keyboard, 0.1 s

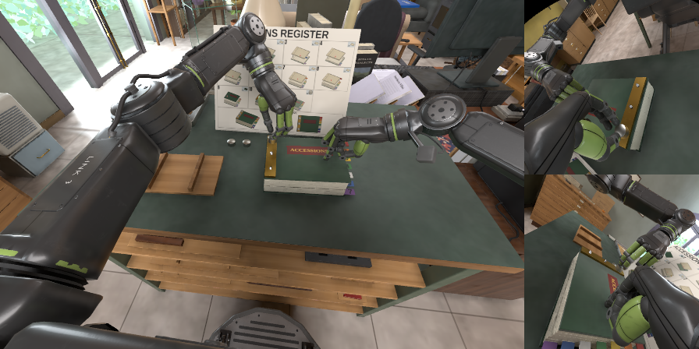R 169 366 379, -34 93 12, -88 -36 30, 0, tips 21 44 80, 17 51 126, 6 44 75, -10 40 66, -20 34 61. L 29 339 451, 1 100 0, -68 0 74, 10, tips 15 -37 122, 24 -62 124, 6 -62 124, -10 -41 60, -22 -40 55. Base. Head 7 49. Camera 435, 0 75 66, 100 0 0

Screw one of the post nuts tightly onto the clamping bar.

L> r1 z24
